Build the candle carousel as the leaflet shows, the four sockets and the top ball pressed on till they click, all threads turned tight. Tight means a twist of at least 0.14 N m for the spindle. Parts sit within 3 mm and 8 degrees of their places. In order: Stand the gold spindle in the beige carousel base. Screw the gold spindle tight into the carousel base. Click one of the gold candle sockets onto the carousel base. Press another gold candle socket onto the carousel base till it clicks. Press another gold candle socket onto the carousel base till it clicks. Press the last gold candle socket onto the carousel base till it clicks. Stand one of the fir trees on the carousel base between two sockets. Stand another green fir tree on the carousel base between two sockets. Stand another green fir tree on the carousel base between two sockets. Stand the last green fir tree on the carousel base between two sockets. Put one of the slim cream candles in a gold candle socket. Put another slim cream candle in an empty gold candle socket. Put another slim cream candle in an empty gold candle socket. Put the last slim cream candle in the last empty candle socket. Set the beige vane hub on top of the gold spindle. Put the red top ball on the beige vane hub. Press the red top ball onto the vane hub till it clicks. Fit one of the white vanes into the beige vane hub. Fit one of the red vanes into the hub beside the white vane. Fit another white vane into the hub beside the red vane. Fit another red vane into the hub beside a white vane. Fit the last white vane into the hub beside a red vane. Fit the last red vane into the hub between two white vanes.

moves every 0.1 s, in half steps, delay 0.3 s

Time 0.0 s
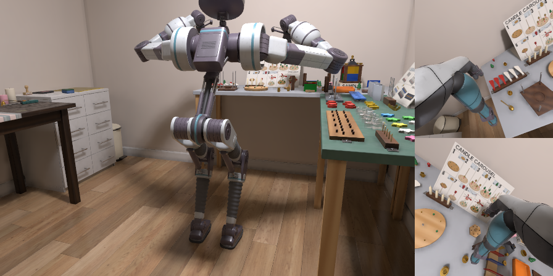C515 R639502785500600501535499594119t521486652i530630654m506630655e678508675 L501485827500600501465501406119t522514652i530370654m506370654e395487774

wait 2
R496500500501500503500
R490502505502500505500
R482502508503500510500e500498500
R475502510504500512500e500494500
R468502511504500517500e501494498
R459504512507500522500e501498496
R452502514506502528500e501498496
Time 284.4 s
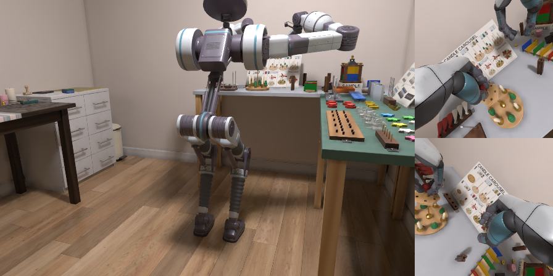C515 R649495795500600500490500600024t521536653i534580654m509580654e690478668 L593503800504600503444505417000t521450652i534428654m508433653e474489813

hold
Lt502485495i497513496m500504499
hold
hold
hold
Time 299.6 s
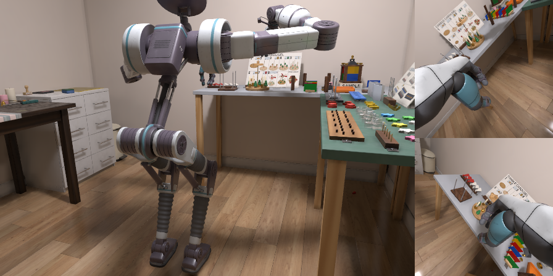C515 R592495731500600500490500599024t521536653i534580654m509580654e634478604 L499537718500600500429501430034t521469654i533415655m509415655e377521737

B497503479
B495504473
B494505467
B493506462
B492507456
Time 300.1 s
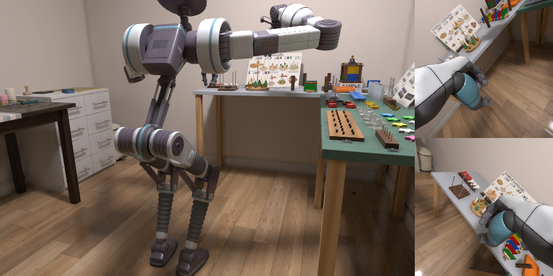C515 R597495723500600500494500600024t521536653i534580654m509580654e633478597 L504537714500600500425501433034t521469654i533415655m509415655e382521739

B491508450
B490509445
B489509440
B488510436
B488511431
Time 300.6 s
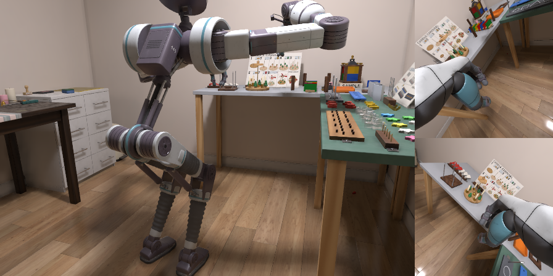C515 R612495698500600500510500600024t521536653i534580654m509580654e629478569 L518537704500600500416500445034t521469654i533415655m509415655e400521746

B487511428
B487512424
B486512421
B485513417
B485514415
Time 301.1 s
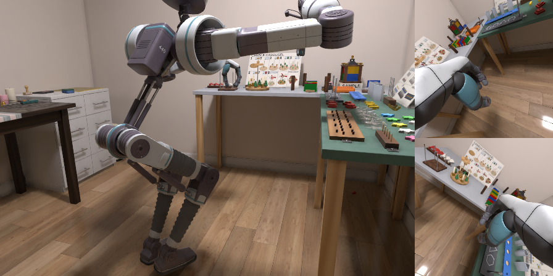C515 R627495654500600500533500594024t521536653i534580654m509580654e613478527 L537537682500600500406500467034t521469654i533415655m509415655e431521751

B485514413
B485514411
L499500502 B484514410
B484515409
B484515409
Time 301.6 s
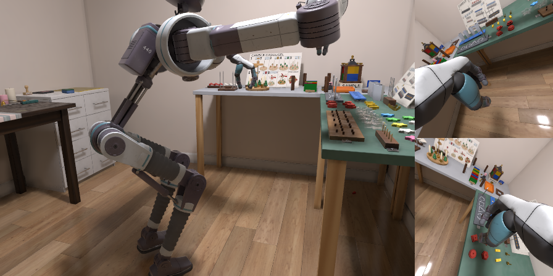C515 R630495597500600500560500580024t521536653i534580654m509580654e580478479 L552537650500600500400500496034t521469654i533415655m509415655e471521747

B484515409
B484514409
B484514410
B484514411
B485514413
